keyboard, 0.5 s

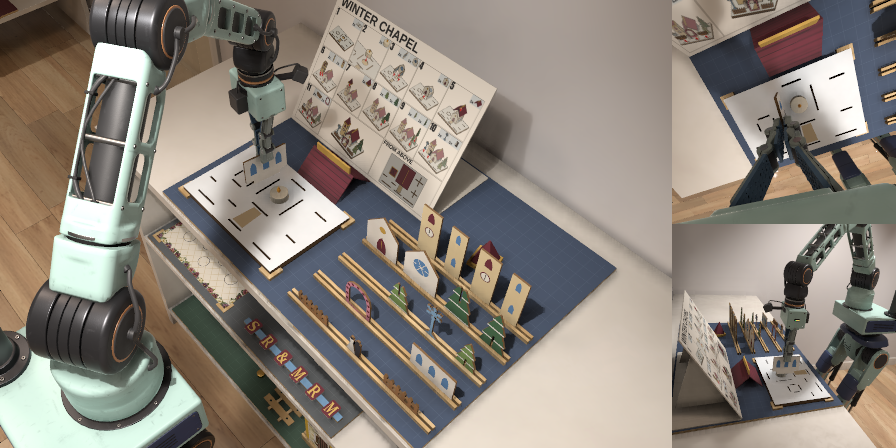R -141 968 986, 0 100 -1, 58 -1 -82, 3. Base. Camera 1914, 0 77 64, 100 0 0

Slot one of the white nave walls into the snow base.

> a1 f17 q5 x2
